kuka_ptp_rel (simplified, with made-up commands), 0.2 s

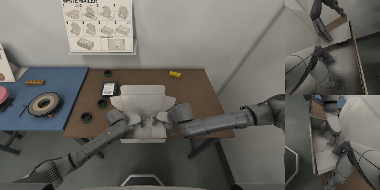R joints 49 52 -96 125 24 -55 56, 425 -118 92, -16 -18 -97, 66 71 -24, 104, tips 9 -10 133, 25 112 135, 6 113 135, -11 113 132. L joints 11 23 -49 107 27 -58 -6, 461 34 18, 1 -1 -100, -50 86 -1, 59, tips 12 -12 134, 25 -85 135, 6 -89 135, -11 -89 131. Torso joints 888. Base. Head 0 52. Camera 126 -1 780, 62 0 -78, 0 -100 0

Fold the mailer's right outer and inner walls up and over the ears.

R: GRIP(103.6)
R: SET_middle({middle_x -0.3, middle_y -1.0, middle_z 0.2})
L: GRIP(58.4)
